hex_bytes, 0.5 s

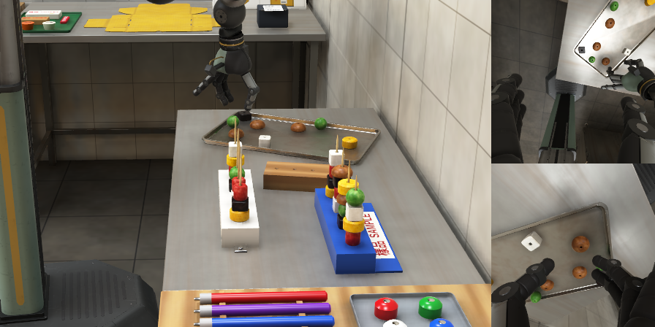R -21 610 1943, 6 99 13, -82 -2 56, 51, tips 0 -35 144, 23 106 126, 0 34 147, -23 33 146. L -41 313 2144, 0 100 0, 19 0 -98, 126, tips 0 76 145, 23 -74 147, 0 -74 147, -23 -74 147. Base. Camera 717, 0 37 93, 100 0 0

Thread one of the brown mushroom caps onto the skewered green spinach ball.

6F28D39EF7F38157C5989800800800800800800800800800800800800800800800800800800000800800800800800800800800800800800800800800800
